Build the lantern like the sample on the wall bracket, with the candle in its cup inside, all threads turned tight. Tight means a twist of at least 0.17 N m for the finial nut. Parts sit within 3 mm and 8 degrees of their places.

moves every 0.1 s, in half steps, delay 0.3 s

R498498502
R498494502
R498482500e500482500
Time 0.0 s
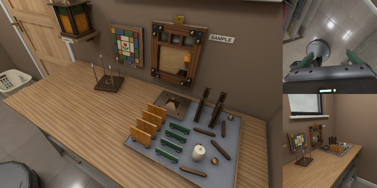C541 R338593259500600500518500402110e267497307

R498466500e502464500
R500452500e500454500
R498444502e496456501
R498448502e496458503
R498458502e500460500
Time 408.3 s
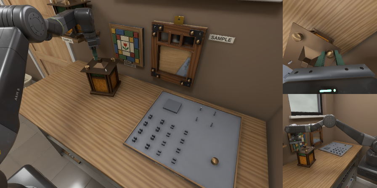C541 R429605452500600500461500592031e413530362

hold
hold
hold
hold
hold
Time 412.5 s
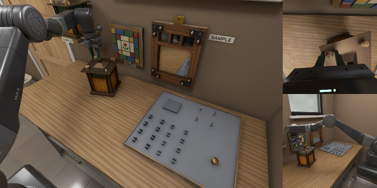C541 R429605452500600500595500468032e412530362

R500498498500386500500
R501498496500388500500
R501498496500388500500
R502496498500386500500
R500496498500386500500
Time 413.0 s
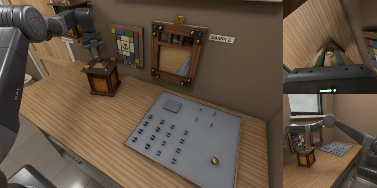C541 R429605452500600500575500566032e413530362

R499498496500386500500
R501498496500386500500
R502498498500388500500
R502498498500388500500
R500498498502394500468
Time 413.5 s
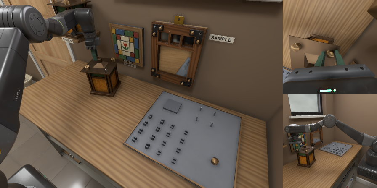C541 R429605452500600500491500600032e413530362

R499498496502432500500
hold
R502498498
hold
hold
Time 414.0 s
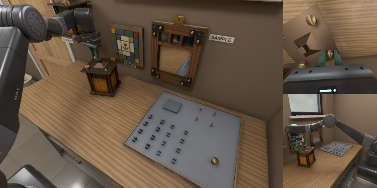C541 R429605452500600500416500554026e412530362

R502498498500546500500
R502498498500592500500
R502498498500612500500
R502498498500614500500
R501498496500614500500
R503498495500614500500
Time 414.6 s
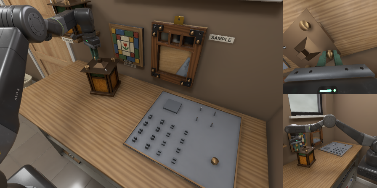C541 R429605452500600500437500577024e412530362

R503498495500614500500
R503498495500612500500
R503498493500612500500
R503498493500614500500
R503498493500614500500
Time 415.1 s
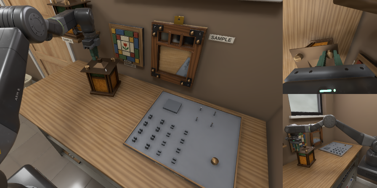C541 R429605452500600500536500593024e412531362

R501498494500614500500
R501498494500614498500
R500498492500614500500
R500498492500612500500
R500498492498612500500
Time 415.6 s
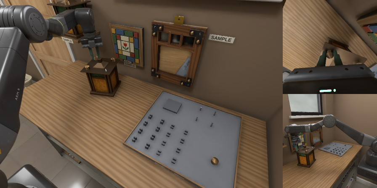C541 R429605452500600500596500526024e413530362

R500498492498614500500
R498498492498614500500
R499498494498614500500
R499498494500606500510
R499498494500566500508
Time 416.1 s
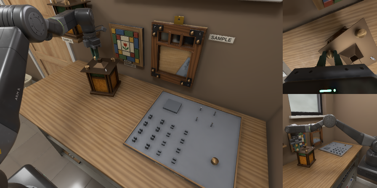C541 R430605452500600500563500422024e413530362

hold
hold
R499498496500500502500
R500498498
R502498498500500500500
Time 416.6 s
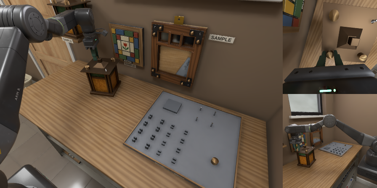C541 R430605452501600500497500400025e413530362

hold
hold
R499498496500454500500
R499498496500406500500
R500496498500388500500
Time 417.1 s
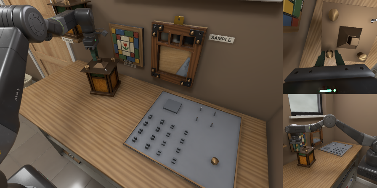C541 R429605452500600500497500400032e413530362

R502496498500388500500
R502498498500386500500
R501498496500386500500
R501498496500388500500
R502498498500388500500
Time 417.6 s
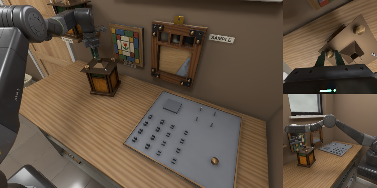C541 R429605452500600500573500432032e412530362

R500498498500386500500
R500498498500386500500
R499498496500386500500
R501498496500388500500
R501498496500388500500
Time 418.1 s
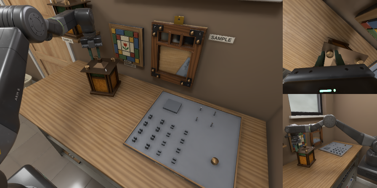C541 R429605452500600500598500519032e413530362

R502498498500386500500
R502498498500386500500
R502498498500388500500
R501498496500388500500
R499498496500386500500
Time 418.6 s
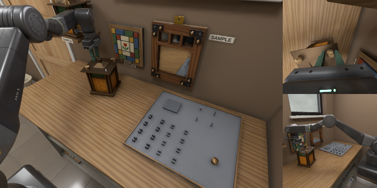C541 R429605452500600500522500597032e413530362

R500496498500386500500
R500496498500394502468
R502498498500434502500
R501498496502476500500
hold
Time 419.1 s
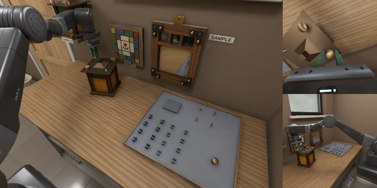C541 R429605452500600499427501569032e412531362

R501498496500500500500
hold
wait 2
R501498496500546500500
R501498496500594500500
R501498496500612500500
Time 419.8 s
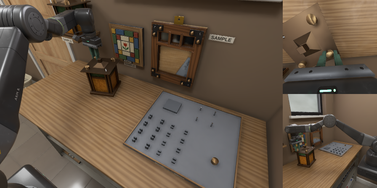C541 R429605452500600500415500553024e413530362

R501498496500614500500
R501498496500614500500
R501498496500614500500
R501498496500614500500
R501498496500616500500
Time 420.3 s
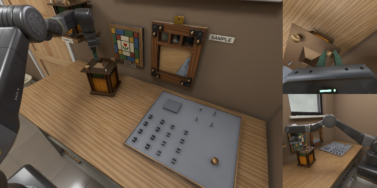C541 R429605452500600500463500593024e413530362

R501498496500616500500
R501498494500614500500
R501498494500614500500
R501498494500614500500
R501498494500614500500
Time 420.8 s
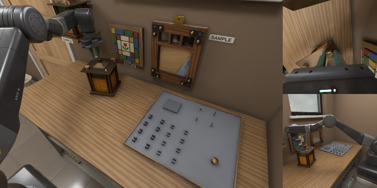C541 R429605452500600500570500571024e413530362

R501498494500616500500
R501498494500616500500
R501498494500614500500
R501498494500614500500
R499498494500614500500
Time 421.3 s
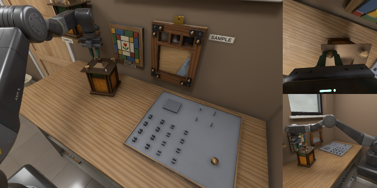C541 R430605452500600500599500486024e413530362

R499498494500614500500
R499498494500608500510
R499498494500568500507
R499498496500526500500
hold
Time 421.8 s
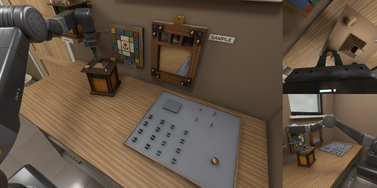C541 R430605452500600500527500404024e413530362

hold
hold
hold
R501498496
hold
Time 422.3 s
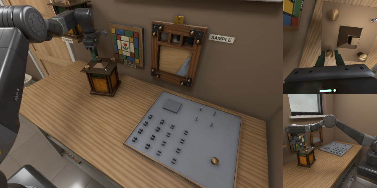C541 R429605452500600500497500400031e412530362

hold
hold
R502498498500454500500
R502498498500408500500
R500498498500388500500
R499496496500386500500
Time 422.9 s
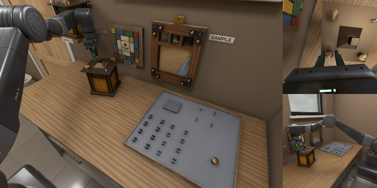C541 R429606452500600500500500400031e413530362

R501496496500386500500
R502498498500388500500
R502498498500388500500
R499498496500386500500
R499498496500386500500
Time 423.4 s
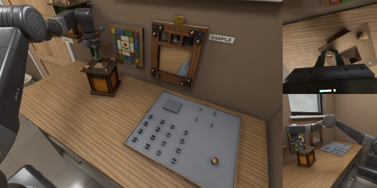C541 R429605452500600500586500449031e412530362

R500498498500386500500
R502498498500388500500
R502498498500388500500
R501498496500386500500
R501498496500386500500
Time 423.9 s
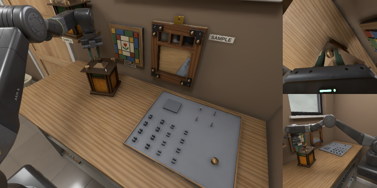C541 R429605452500600500592500539031e412530362

R502496498500386500500
R500498498500388500500
R499498496500388500500
R501498496500386500500
R502496498500386500500
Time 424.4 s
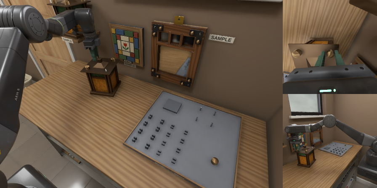C541 R430605452500600500501500600031e413530362

R502498498500394500469
R500498498500434500500
R499498496500476502500
hold
hold
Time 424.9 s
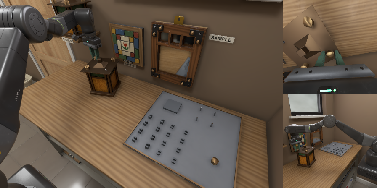C541 R429605452500600500417501556031e412530362

R502498498
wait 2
R502498498500546500500
R502498498500592500500
R502498498500612500500
R502498498500614498500
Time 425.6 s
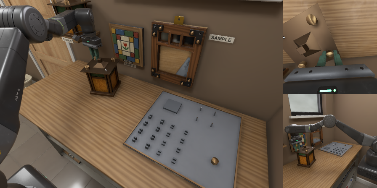C541 R429605452500600500415500553024e413531362

R501498496500614498500
R501498496500612500500
R503498495500612500500
R503498495500614500500
R503498493500614500500
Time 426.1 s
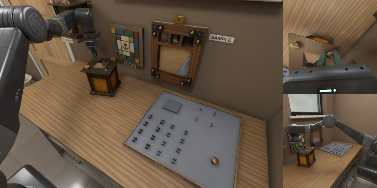C541 R429606452500600500495500600024e412531362

R503498493500614500500
R501498494500614500500
R501498494500614500500
R501498494498612500500
R501498494498612500500
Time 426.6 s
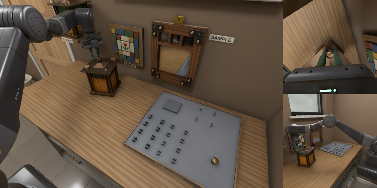C541 R429606452500600500584500555024e413530362

R501498494500614500500
R500498492500614500500
R498498492500614500500
R499498494498614500500
R499498494498612500500
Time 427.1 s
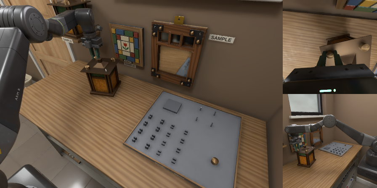C541 R430606452500600500589500455024e413530362

R499498494500604500510
R499498494500566500508
R499498494500526500500
hold
hold
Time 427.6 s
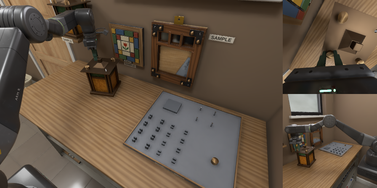C541 R430606452500600500508500400024e413530362

hold
hold
hold
hold
R500498498500454500500
R500498498500406500500
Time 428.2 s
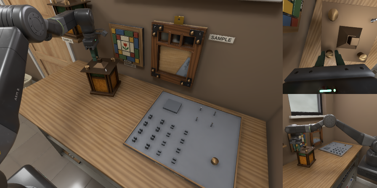C541 R429606452500600500496500400032e412530362

R502498498500388500500
R501496496500388500500
R501496496500386500500
R500498498500386500500
R500498498500386500500
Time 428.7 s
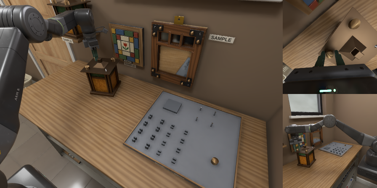C541 R429606452501600500548500412032e412530362

R501498496498386500500
R501498496500388500500
R502498498500388500500
R500496498500386500500
R500498498500386500500
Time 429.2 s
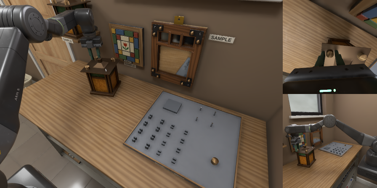C541 R429606452500600500600500499032e412530362

R501498496500388500500
R501498496500388500500
R501498496500386500500
R500498498500386500500
R500498498500386500500
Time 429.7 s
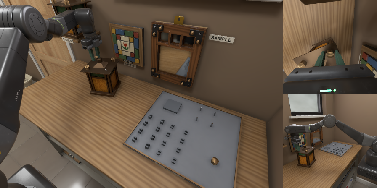C541 R429606452500600500543500590032e413530362

R502498498500388500500
R501498496500388500500
R501496496500394500468
R500496498500432502500
R500498498
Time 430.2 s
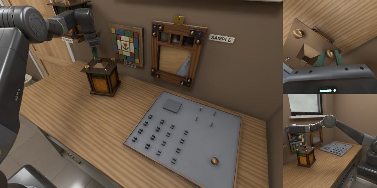C541 R429606452500600500452501588032e412531362

R502500498500496500500
R501498496
hold
hold
hold
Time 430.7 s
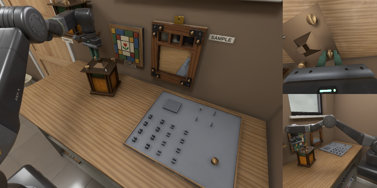C541 R429606452500600499415500552024e413531362

R501498496500550500500
R501498496500598500500
R501498496500616500500
R501498496500618500500
R501498496500620500500
R501498496500620500500
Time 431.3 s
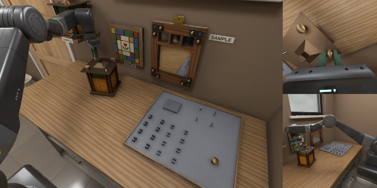C541 R429606452500600500438500578024e413530362

R501498496500620498500
R501498496500620498500
R501498496500618500500
R501498494500618500500
R501498494500620500500
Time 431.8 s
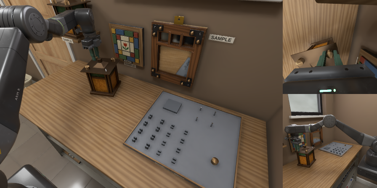C541 R429606452500600500541500591024e413530362

R501498494500620500500
R501498494500618500500
R501498494500616500500
R501498494500608500500
R501498494500598500500
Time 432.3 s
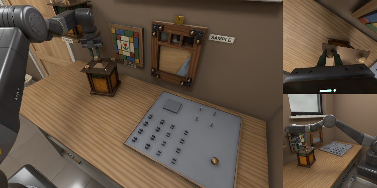C541 R429606452500600500600500506024e413530362

R499498494500588500500
R499498494500580500500
R501498496500574500500
R502498498500568500500
R501498496500564500500
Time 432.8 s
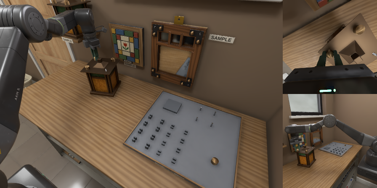C541 R429606452500600500558500418024e412530362

R501498496500556500510
R503498495500534500507
R503498495
hold
hold
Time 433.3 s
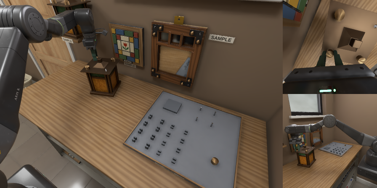C541 R429606452500600500509500400025e412530362

hold
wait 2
R502482498
R501462496500500500506
R508436488500496500500
R520422478500490500500
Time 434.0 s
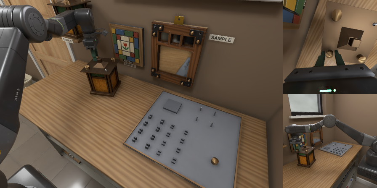C541 R429606452500600500504500400032e412530362

R544430454500482502500
R567458431500474502500
R585488415500470500500
R589510408500470500500
R589522408500470500500
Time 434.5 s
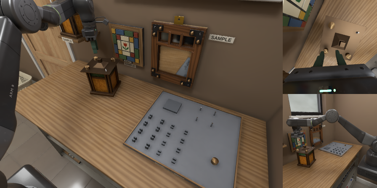C541 R436590445500600500514500401038e415521357

R589524408500470500500
R589526408500468498500
R591526408500468498500
R589526408500466500500
R590526410498466500500
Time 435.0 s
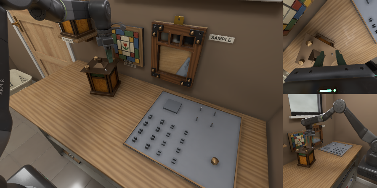C541 R457593424500600500538501408038e426504342

R590528410498466498500
R590528410500464498500
R587528408500462500500
R587526408500464500500
R589526408500464500500
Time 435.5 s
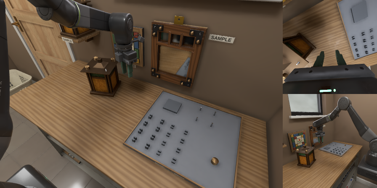C541 R484602398500600500567500426038e438498332

R589526408500464498500
R588528410500464498500
R588528410500464498500
R588528410500464500500
R587528408498466500500
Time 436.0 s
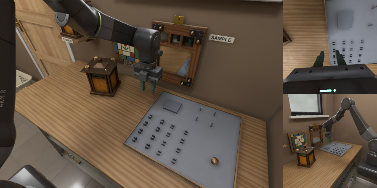C541 R508609374500600500588500453038e451497323

R588528410500468498500
R588526410500468498500
R588526410500470498500
R588526410500472498500
R586528411500472500500
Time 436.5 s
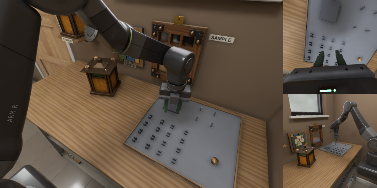C541 R530617352500600500598500480038e466501316

R586528411500474500500
R586530413500476498500
R581532418500480498500
R563540432500486498500
R545544450500492498500
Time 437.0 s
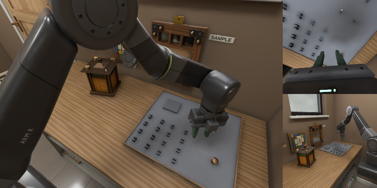C541 R556625326499600500600501508038e483509306

R525538472
R510526488
R501512496
hold
hold
